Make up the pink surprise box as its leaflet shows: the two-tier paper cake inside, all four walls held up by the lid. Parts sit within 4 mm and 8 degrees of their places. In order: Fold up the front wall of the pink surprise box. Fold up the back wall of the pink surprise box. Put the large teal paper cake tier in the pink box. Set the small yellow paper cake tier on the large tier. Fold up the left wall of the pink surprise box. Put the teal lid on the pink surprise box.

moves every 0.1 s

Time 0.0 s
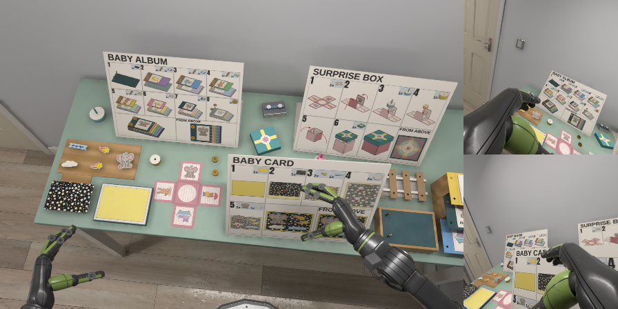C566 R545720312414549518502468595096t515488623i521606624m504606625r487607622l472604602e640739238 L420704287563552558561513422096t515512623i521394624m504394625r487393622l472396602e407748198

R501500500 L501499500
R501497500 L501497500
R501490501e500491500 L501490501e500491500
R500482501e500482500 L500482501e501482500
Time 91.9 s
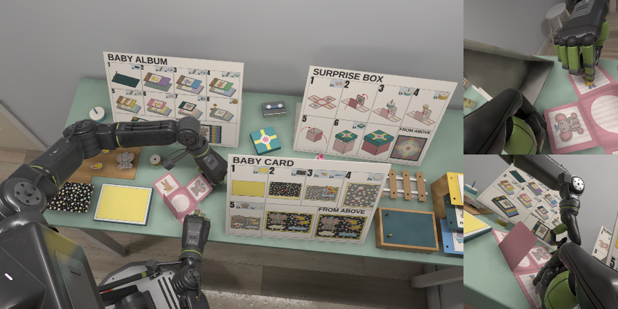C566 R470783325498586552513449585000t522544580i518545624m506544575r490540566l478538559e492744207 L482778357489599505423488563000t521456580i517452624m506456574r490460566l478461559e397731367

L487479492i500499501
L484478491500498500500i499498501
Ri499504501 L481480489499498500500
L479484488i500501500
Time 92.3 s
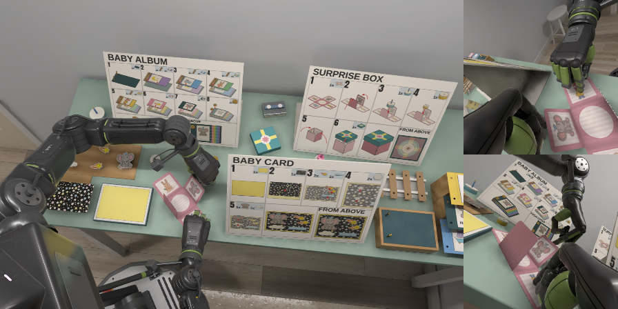C566 R470784325498586552513449585000t521544580i518545624m506544575r490540566l478538559e492744207 L476770353489599505421488561000t521456580i517450625m506456574r490460566l478461559e390728370

L478488487500499501500
L478492486500498501500
Ri499505502 L477496486500498500500
L478501486500498500500
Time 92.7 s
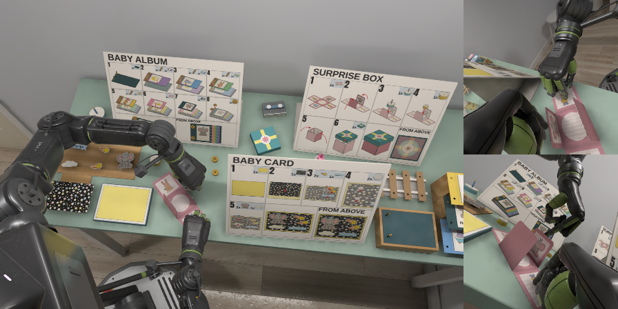C566 R470784325498586552513449585000t521544580i518546624m506544575r490540566l478538559e492744207 L466766347489599505420488559000t521456580i517451625m506456574r490460566l478461559e381725371

Ri499506502 L481507488
Ri499506502 L485512490499499500500
L490515493
Ri499503501 L493517495
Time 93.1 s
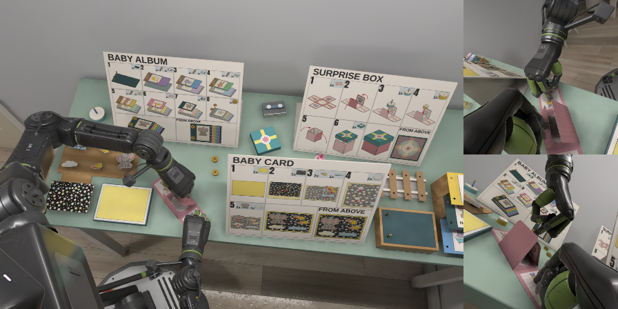C566 R470784325499586552513449585000t522544580i517549625m506544575r490540566l478538559e492744207 L459771343489599504419488558000t521456580i517452625m506456574r490460566l478461559e374724371

L497517497
L499516499
Ri499502501 L500513499
L500511499
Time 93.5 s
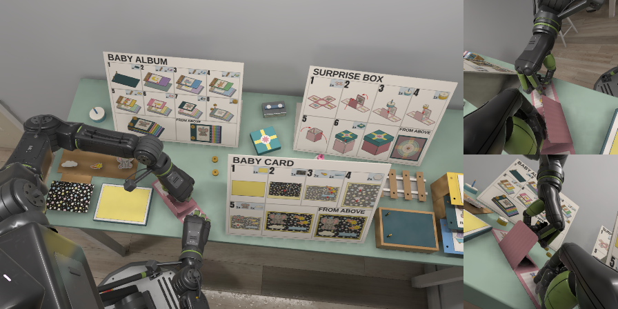C566 R470784325499586552513449585000t522544580i517550625m506544575r490540566l478538559e492744207 L458778342489599504419488558000t521456580i517452625m506456574r490460566l478461559e372726369

Ri500501500 L500509500
Ri499503501 L501507500
Ri500501500
Ri499500500
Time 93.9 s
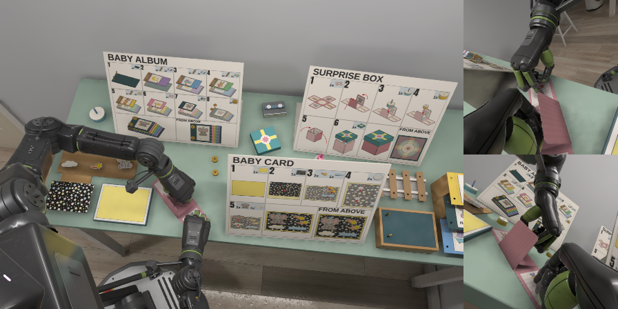C566 R470784325499586552513449585000t522544580i517550625m506544575r490540566l478538559e492744207 L458781342489599504419488558000t521456580i517453624m506456574r490460566l478461559e373727368

Ri499502501
Ri500499500
Ri500501500 Li500498501
Ri500499499
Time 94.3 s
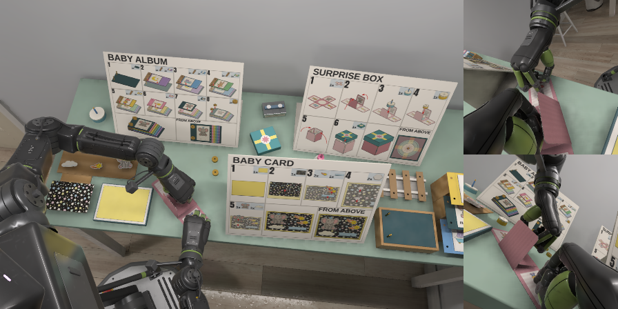C566 R470784325499586552513449585000t522544580i517549625m506544575r490540566l478538559e492744207 L458781342489599504419488558000t521456580i518453624m506456574r490460566l478461559e373727368

hold
Ri500501500 Li499497501
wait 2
Li499496501
Ri499502501
hold
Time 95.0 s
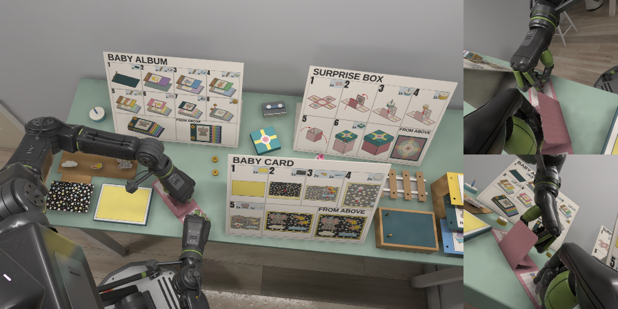C566 R470784325499586552513449585000t522544580i517548625m506544575r490540566l478538559e492744207 L458781343489599504419488558000t521456580i517453624m506456574r490460566l478461559e373727368

Li499495502
Ri499500500
Ri500499500
Li499496501
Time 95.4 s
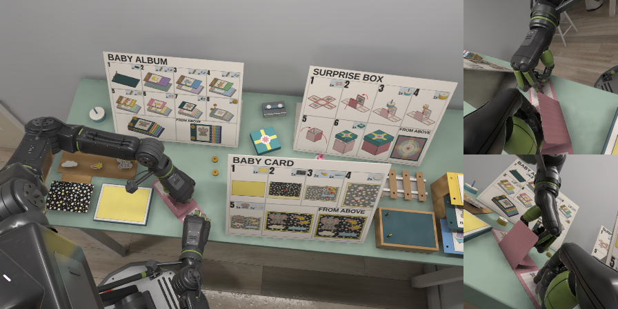C566 R470784325499586552513449585000t522544580i517549625m506544575r490540566l478538559e492744207 L458781343489599504419488558000t521456580i517452624m506456574r490460566l478461559e373727368

Li499498501
Li499497501
Ri500498499
Li499497501
hold
Ri499500500 L500499499
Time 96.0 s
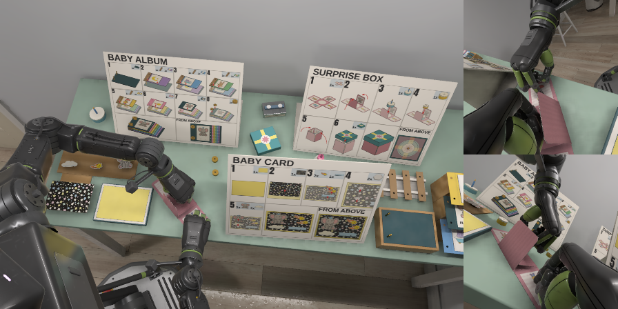C566 R470784325499586552513449585000t522544580i517549625m506544575r490540566l478538559e492744207 L458781343489599504419488558000t521456580i517453624m506456574r490460566l478461559e373727368

Ri500501500 L499490499i499496501
Ri499500500 L500479499i499496501
Ri500499500 L500468500i500501500
R501503498i500501500 L500461500
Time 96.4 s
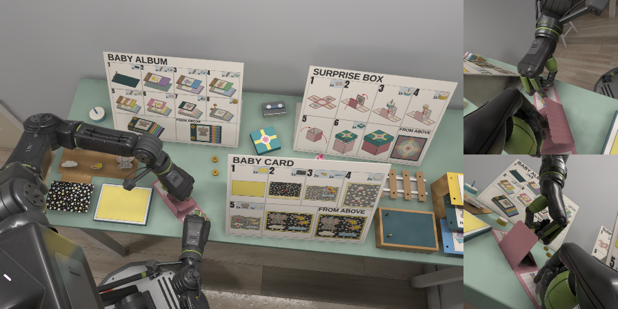C566 R470784325499586552513449585000t522544580i517549625m506544575r490540566l478538559e492744207 L458773343489599504419488558000t521456580i517449625m506456574r490460566l478461559e373724370

R501495499i500498499 L500460500i500503499
R501485499i501496498 L499462500
R501471499i500499499 L499468499i500501500
R500463498 L499475498
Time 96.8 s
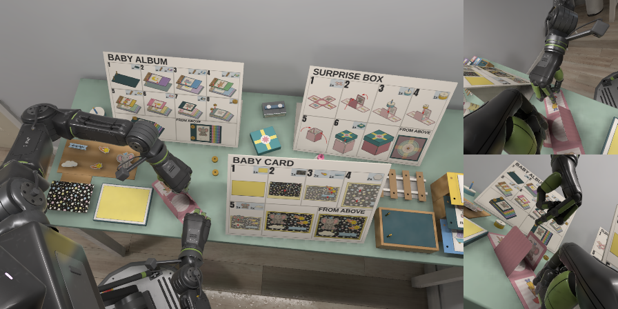C566 R470777325499586551513450585000t521544580i518545623m506544575r490540566l478538559e495741208 L458757343489599504419489557000t521456580i517452625m506456574r490460566l478461559e374719374

R499474498 L499486498
L500495499
hold
hold
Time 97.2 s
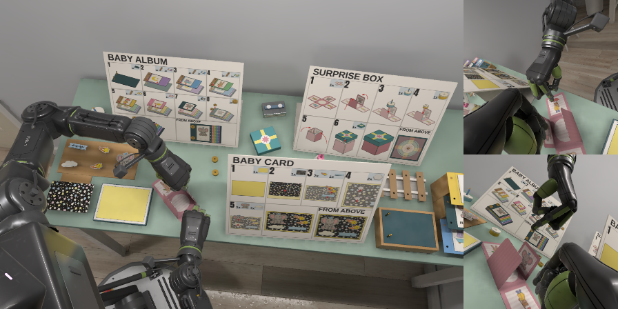C566 R470771325499586551513450585000t521544580i518545623m506544575r490540566l478538559e498739208 L458754343489599504419489557000t521456580i517453624m506456574r490460566l478461559e375718374

hold
hold
R500499498
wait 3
Lt500500502i500496501
Lt499501515i498482504m499499511r500501505l500501501
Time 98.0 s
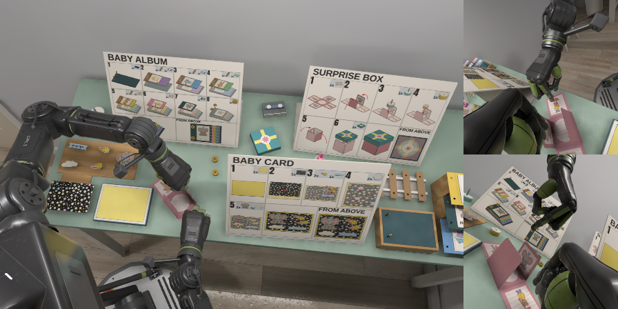C566 R470771325499586551513450585000t521544580i518545623m506544575r490540566l478538559e498739208 L458754343489599504419489558000t521456581i517453624m506456574r490460566l478461559e375718374

Lt497517537i499463504m498491532r500499524l501503515
Lt495545541i503449500m498462547r498473550l499490539
Lt495554527i503462498m498441538r497445550l495457547
Lt497539509i505472495m499447519r497436530l493434527
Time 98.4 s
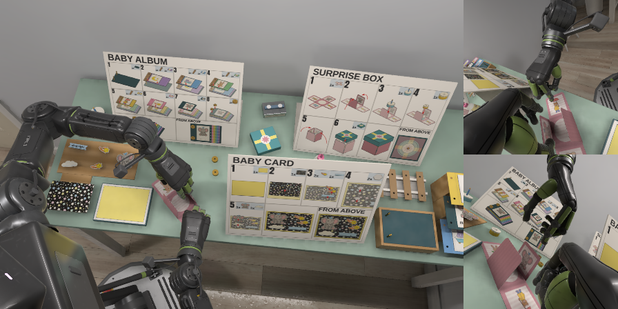C566 R470771325499586551513450585000t521544580i518545623m506544575r490540566l478538559e498739208 L458754343489599504419489558061t516493625i519408628m504424622r488439616l476452599e375718374

Lt499519498m500474502r500462507l496449506
Lm500490500r501482498l499475495
Lt500503499r501492498l501492497
Li500496499r500494499
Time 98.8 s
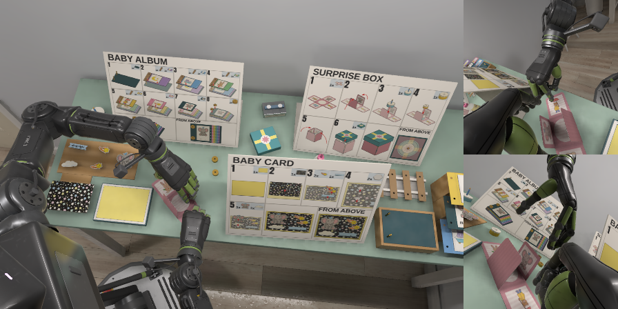C566 R470771325499586551513450585000t521544580i518545623m506544575r490540566l478538559e498739208 L458754343489599504419489558096t515511623i521398625m504395626r488396622l472399604e375718374

Ll500496498
hold
hold
R503496495 L499484499501497500500t500494501i500505501m501503499r500504500l500503502
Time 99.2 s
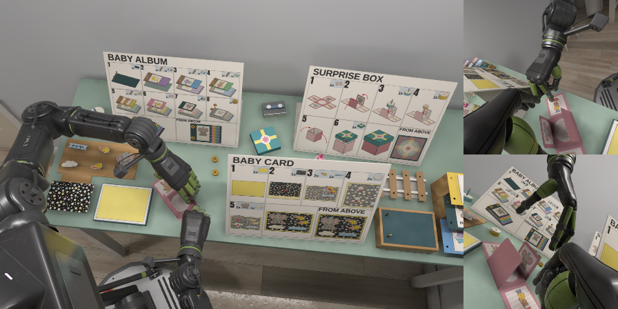C566 R470771325499586551513450585000t521544580i518545623m506544575r490540566l478538559e498739208 L458754343489599504419489558096t515512623i521394624m503394626r488393622l472396602e375718374

R506491492 L499469499501495500500t500490501i500515501m501512499r500512500l500509505
R505484492e511488496 L500457499501492500500t500491501i500513501m500511500r500512500
R504478492e513485497 L500451499502488500500t500493500i500505500m500505500r500510500l500507503
R508476483e513483486 L500448499502487500500t500497500i500499500m500501500
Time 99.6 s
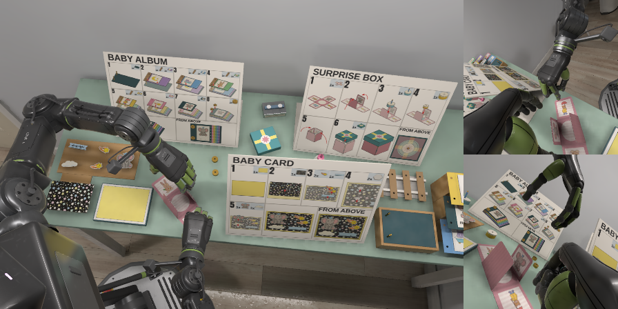C566 R472765322499586551513450585000t521544580i518545623m506544575r490540566l478538559e502734206 L458736343489599504412488546081t515502624i521408626m504405625r488406622l472405607e378713377

R513479472e513481473 L498448500502487500500t500490501i500504500m500503500
R514484470e510482469 L496449503502487500500t500497500i500502500m500504500
R511490474e505486474 L492451507502487500500t500490500i500504500m500502500
R506495485e503491484 L485454514502487500500t500502500i500499500m500502500
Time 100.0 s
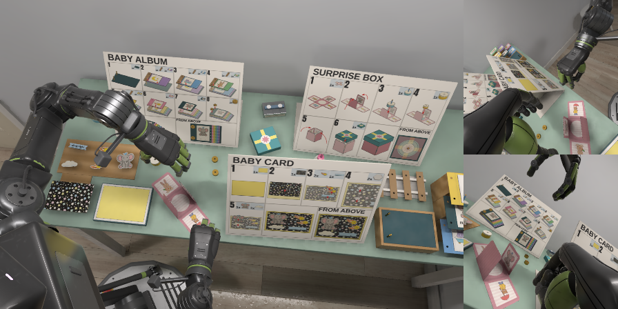C566 R478758310499586551513450585000t521544580i518545623m506544575r490540566l478538559e506727194 L457714344489599505405488527072t516495624i521410626m504407625r488408622l472406607e385705381

R501498495 L478460522502487500500
L472470529501487499500
L469481531501488500500
L474490524501491500500e452475491
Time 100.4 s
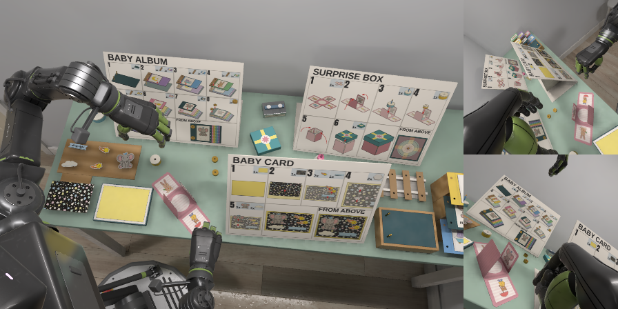C566 R479758309499586551513450585000t521544580i518545623m506544575r490540566l478538559e506726193 L445701356489599504401489508074t515497625i521409626m504409625r488408622l472406607e370693381

L483496515501494500500e467486492
R501500498 L488498512501495500500e484500494
L489498511501496500500
L488498512501496500500
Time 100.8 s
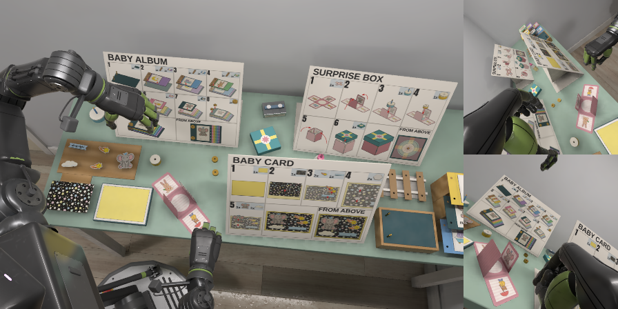C566 R479758309499586551513450585000t521544580i518545623m506544575r490540566l478538559e506726192 L439699363489599505401489500074t515497625i521409626m504409625r488408622l472406607e362693378

L485499514501495500500
L476499523501491500500e499528493
L467499532502488500500e490525489
L462499536502487500500e483519487
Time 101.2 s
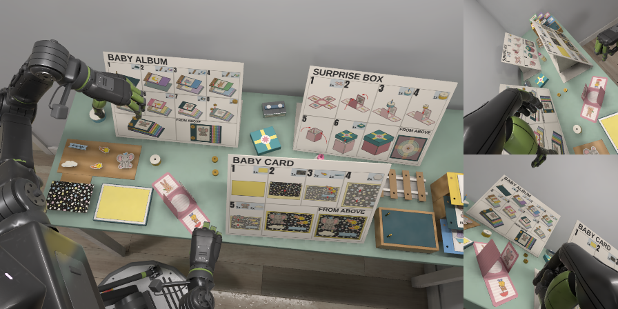C566 R479758309499586551513450585000t521544580i518545623m506544575r490540566l478538559e506726192 L429699373490599504401490488074t515497625i521409626m504409625r488408622l472406607e361706375

L461499536502486500500e482514487
L463498536502486500500e482508488
L464498536503487501500e481504489
L463499536503487501500e481501489
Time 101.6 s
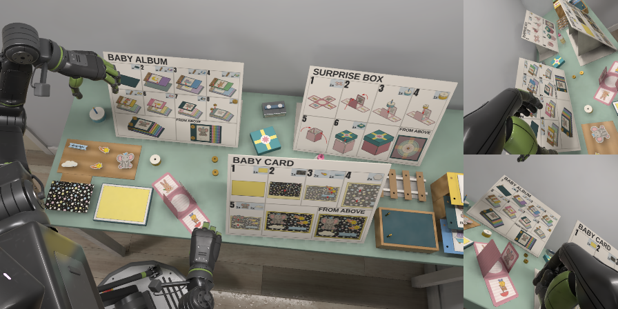C566 R479758309499586551513450585000t521544580i518545623m506544575r490540566l478538559e506726192 L412699389489599504406491468074t515497625i521409626m504409625r488408622l472406607e353710370

L463499536502487500500e482501489
L463501536502487500500e482499489
L464505536503487500500e480498487
L466513534503486500500e478499483
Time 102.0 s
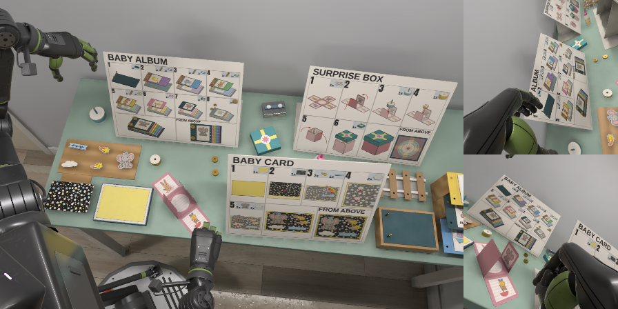C566 R479758309499586551513450585000t521544580i518545623m506544575r490540566l478538559e506726192 L396701406490599504414493450074t515497625i521409626m504409625r488408622l472406607e345710364

L468521531503486500500e478503480
L474532524503487500500e482511478
L481541518502487500500e487519477
L489546511502487500500
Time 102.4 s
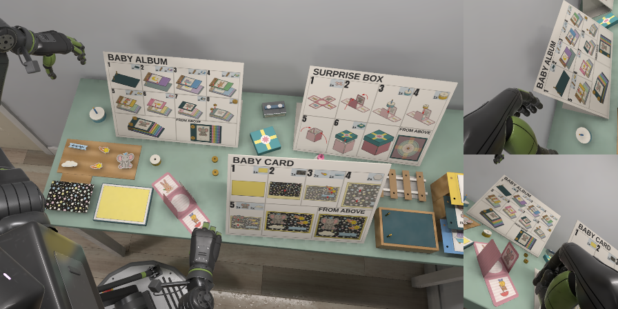C566 R479758309499586551513450585000t521544580i518545623m506544575r490540566l478538559e506726192 L384715417489599504426494433074t515497625i521409626m504409625r488408622l472406607e337715355

L495550505503487500500
L499551501503487499500
L501550499502487499500
L502551498502487499500
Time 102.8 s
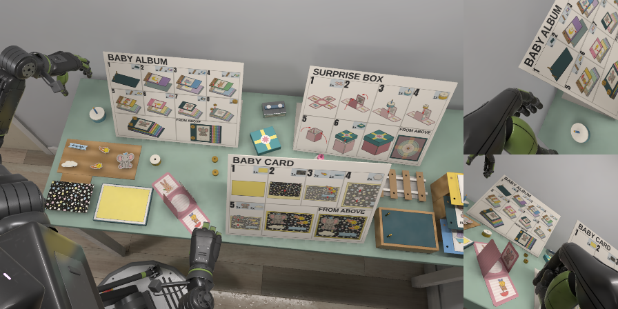C566 R479758309499586551513450585000t521544580i518545623m506544575r490540566l478538559e506726192 L383737419489599504441497419074t515497625i521409626m504409625r488408622l472406607e335726344

L501549498502487499500
L501546499502488499500
L501541499502490499500e504515482
L501533498501494500500
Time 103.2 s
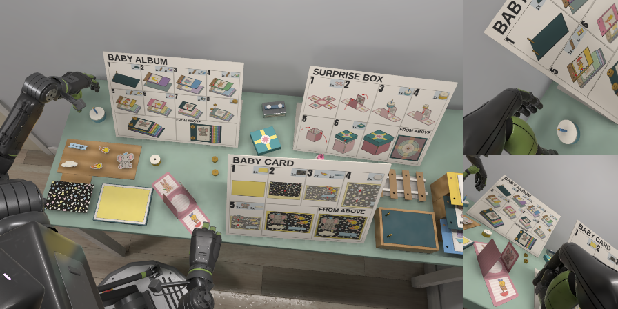C566 R479758309499586551513450585000t521544580i518545623m506544575r490540566l478538559e506726192 L383758419489599505457500410074t515497625i521409626m504409625r488408622l472406607e337734335

L500523498501497500500
L500511499
hold
L500498499500500500500
hold
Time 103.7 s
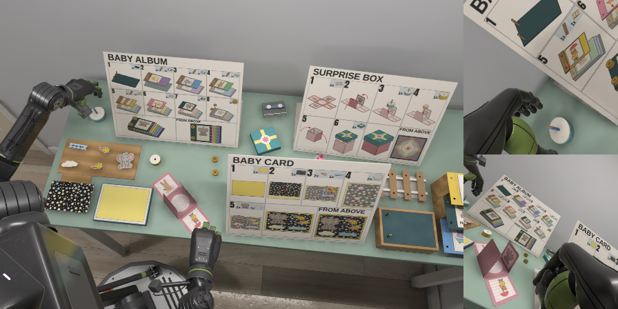C566 R479758309499586551513450585000t521544580i518545623m506544575r490540566l478538559e506726192 L383765419489599505460500409074t515497625i521409626m504409625r488408622l472406607e338737332

L501501500
L502512502
L503523503
L502528502
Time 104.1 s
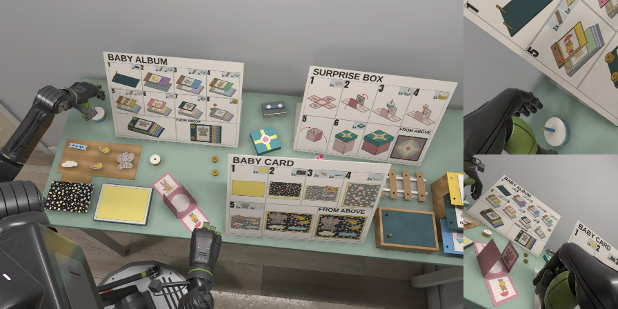C566 R479758309499586551513450585000t521544580i518545623m506544575r490540566l478538559e506726192 L384772420489599505459500409074t515497625i521409626m504409625r488408622l472406607e339738332

L501528500
L500522499
L501514499
L501506499
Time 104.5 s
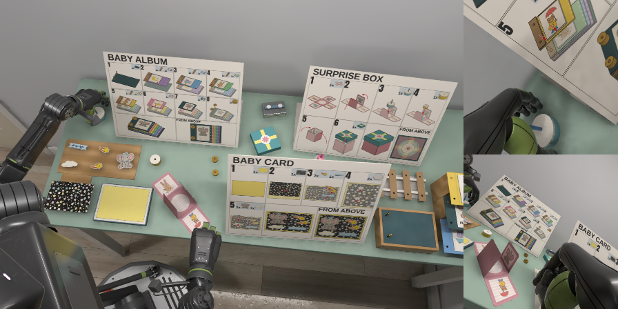C566 R479758309499586551513450585000t521544580i518545623m506544575r490540566l478538559e506726192 L384781420489599505459500409074t515497625i521409626m504409625r488408622l472406607e341741330

L500501499
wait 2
Lt501492500i500507500m500508500r500493500l501495498
Lt502481500i500511500r500489498l499491496
Li500511500m500508500r500489498
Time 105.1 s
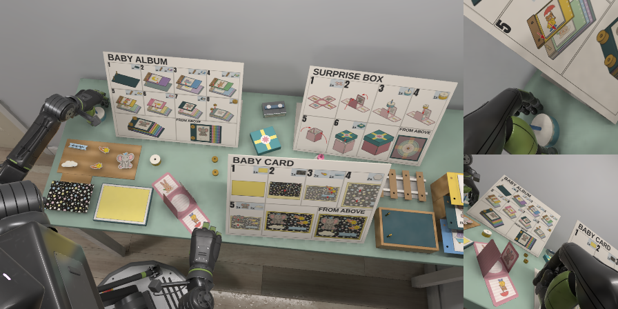C566 R479758309499586551513450585000t521544580i518545623m506544575r490540566l478538559e506726192 L384781420489599505459500409061t516490625i521415626m504414625r488402622l472402606e341741330

Li500510500m500508501r499490498l498496498
Li500509500m500507501l499497498
Lt501493499i500509500m500508500r500496500l499497498
Li500510499m500509499r500496500
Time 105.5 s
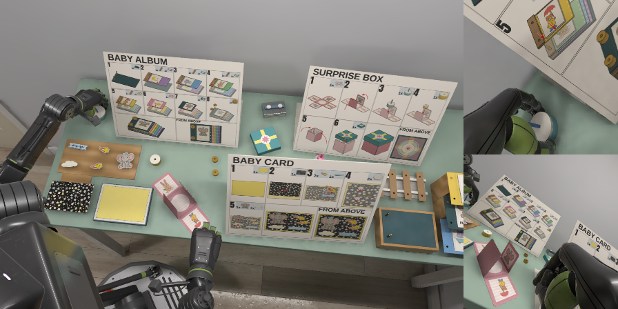C566 R479758309499586551513450585000t521544580i518545623m506544575r490540566l478538559e506726192 L384781420489599505459500409046t517483625i521422626m504421626r487392620l471398604e341741330

Lt501491499i500511499m500507499
Lm500505499r500496499
Lt500489499r500496499
Li500508499r500496499
hold
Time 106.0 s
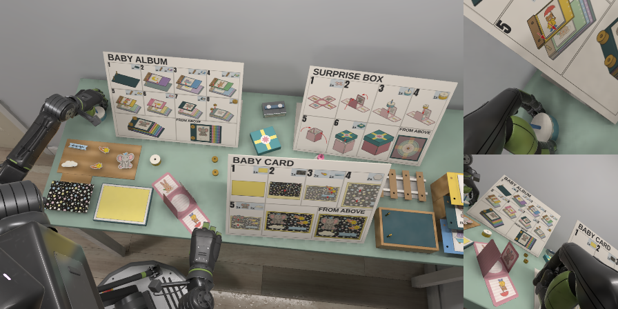C566 R479758309499586551513450585000t521544580i518545623m506544575r490540566l478538559e506726192 L384781420489599505459500409045t518484625i522425626m504424626r487385619l471398604e341741330

L500497499
L500488499500501500500
L500476499500503500500
L500463499500508500500
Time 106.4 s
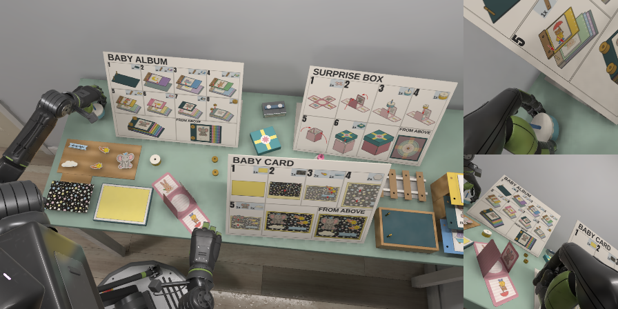C566 R479758309499586551513450585000t521544580i518545623m506544575r490540566l478538559e506726192 L384774420489599505456500410045t518484625i522425626m504424626r487385619l471398604e340739331

L499454499500513500500
L499448499500516500500
L500447499500517500500
L500447498500517500500
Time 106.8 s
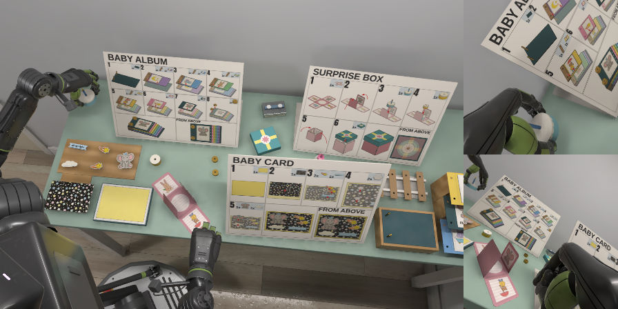C566 R479758309499586551513450585000t521544580i518545623m506544575r490540566l478538559e506726192 L384752420491599508436500423045t518484625i522425626m504424626r487385619l471398603e334730337

L500447496500517500500
L501448492500517500500
L502450486499516500500
L503456475499516500500
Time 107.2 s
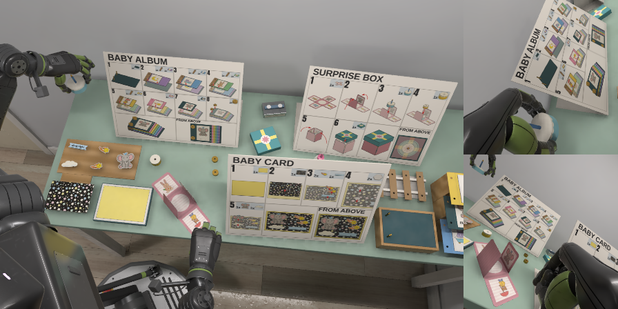C566 R479758309499586551513450585000t521544580i518545623m506544575r490540566l478538559e506726192 L385730415493599510418501442045t518484625i522425626m504424626r487385619l471398603e332721344

L505465464500517500500
L507478455500517501500
L509490450499516501500
L516497450499516500500
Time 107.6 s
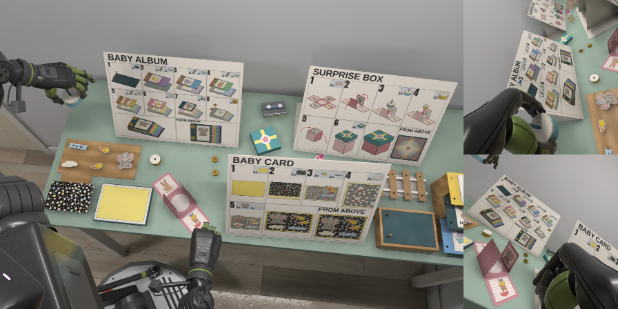C566 R479758309499586551513450585000t521544580i518545623m506544575r490540566l478538559e506726192 L388722396495599513406500465045t518484625i522425626m504424626r487385619l471397603e331722341

L523500453499516499500
L529501456499517500500
L534500459499517500500
L539500464498516500500e503494513
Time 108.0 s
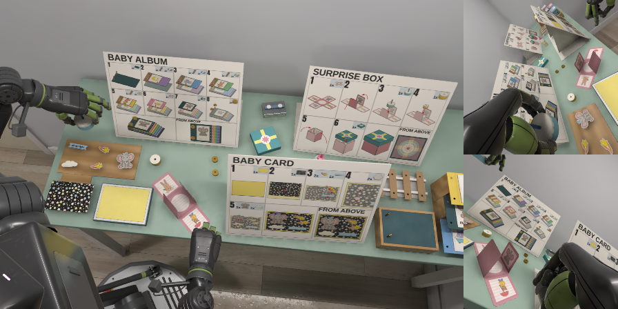C566 R479758309499586551513450585000t521544580i518545623m506544575r490540566l478538559e506726192 L401722378498599513400500490045t518484625i522425626m504424626r487385619l471397603e332724340

L542500467498516499500e505489519
L543500468499517499500
L544499470500517499500
L545499471499517499500
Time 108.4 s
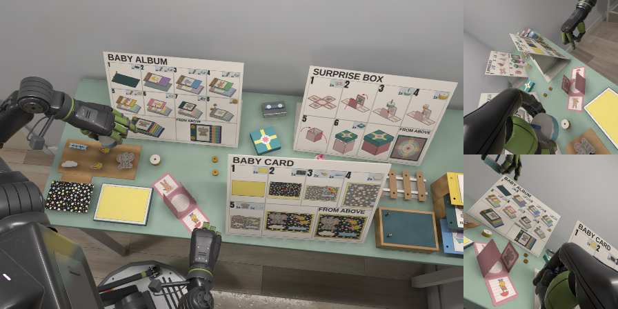C566 R479758309499586551513450585000t521544580i518545623m506544575r490540566l478538559e506726193 L421722364501599513401499516045t518484625i522425626m504424626r487385619l471397603e335718351

L545499472499516499500
L545499472499516499500
L545501471499517499500
L544506471499517498500
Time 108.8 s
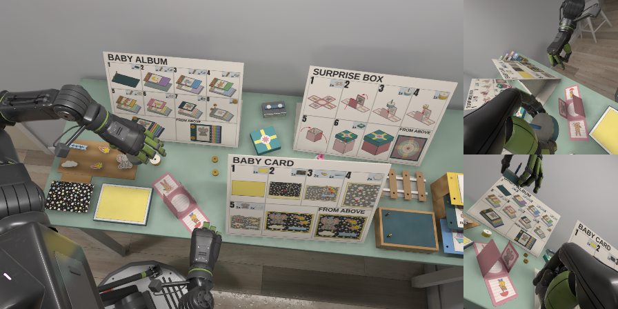C566 R479758309499586551513450585000t521544580i518545623m506544575r490540566l478538559e506726193 L440723352504599512409499541045t518484625i522425626m504424626r487385619l471397603e346701368

L542512473499516498500
L537523476499516499500
L531533479499516499500e542451518
L523541484499516498500
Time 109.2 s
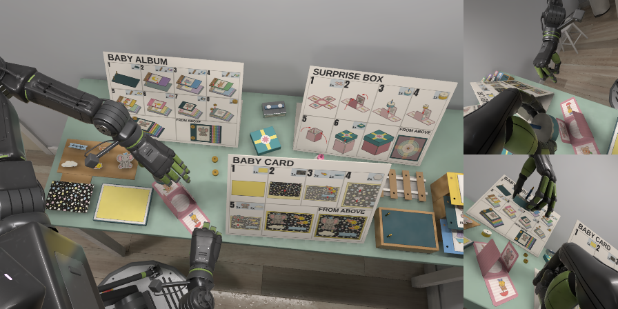C566 R479758309499586551513450585000t521544580i518545623m506544575r490540566l478538559e506726193 L456735342506599510422499563045t518484625i522425626m504424626r487385619l471396603e363676379

L515546489499516498500e541478509
L507545495500515498500e537484506
L502542498500513498500e533492504
L500533500500508499500e525497503
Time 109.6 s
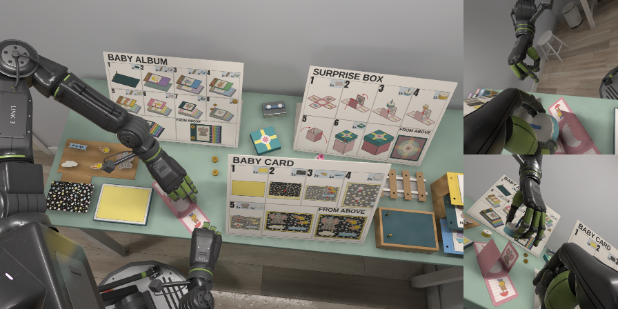C566 R479758309499586551513450586000t521544580i518545623m506544575r490540566l478538559e506726193 L459754341509599507438500578045t518484625i522425626m504424626r487385619l470396603e380669382

L499523500500504499500e519499501
L499510499
L499503499
hold
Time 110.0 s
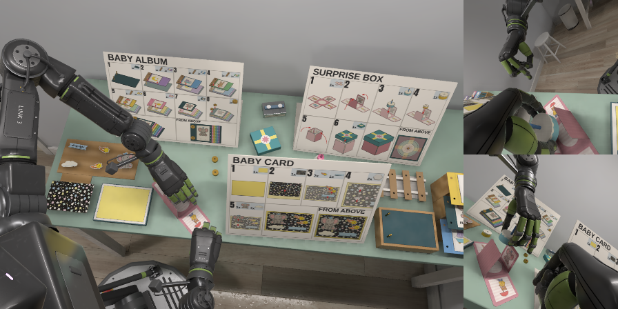C566 R479758309499586551513450585000t521544580i518545623m506544575r490540566l478538559e506726193 L459759341510599507439500580045t518484625i522425626m504424626r487385619l470396603e384668382

hold
Ll500496497
Ll499497498
Ll499497498
hold
Ll499497498
hold
Ll499497498
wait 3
L499498501
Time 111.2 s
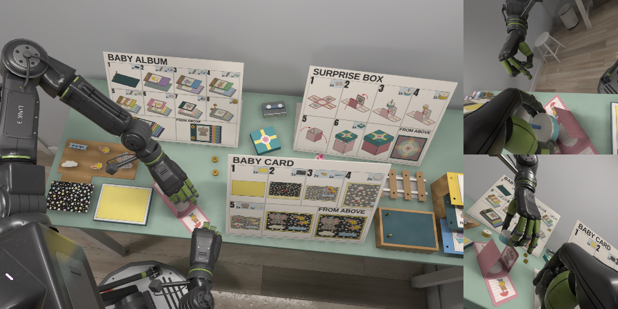C566 R479758309499586551513450585000t521544580i518545623m506544575r490540566l478538559e506726193 L459759341510599507439500579045t518484625i522425626m504424626r487385619l470394601e384668382

L498498503
L496497506500499500500
L494496509500498500500
L493496512500497500500
